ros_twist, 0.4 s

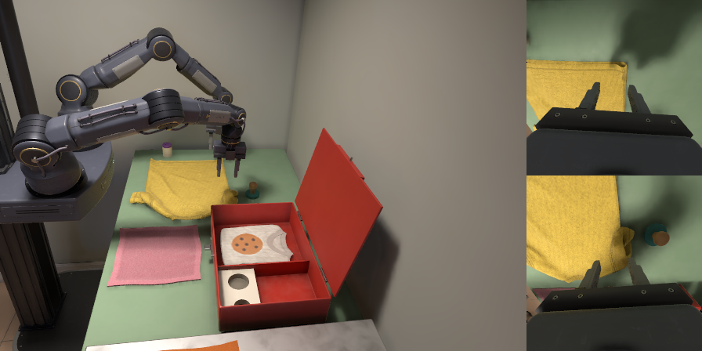R 579 1 118, -6 0 -100, 100 -2 -6, 50. L 563 283 83, -7 -3 -100, 99 -8 -7, 51. Base. Camera 463 -1174 815, 18 84 -51, 98 -16 7

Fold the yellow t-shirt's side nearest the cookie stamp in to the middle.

right_twist: {linear: {x: 0.053, y: 0.022, z: -0.059}, angular: {x: 0.01, y: 0.03, z: 0.03}}
right_gripper: {position: 0.050}
left_twist: {linear: {x: 0.020, y: 0.026, z: -0.058}, angular: {x: 0.06, y: 0.00, z: 0.16}}
left_gripper: {position: 0.051}
cmd_vel: {linear: {x: 0.000, y: 0.000}, angular: {z: 0.000}}
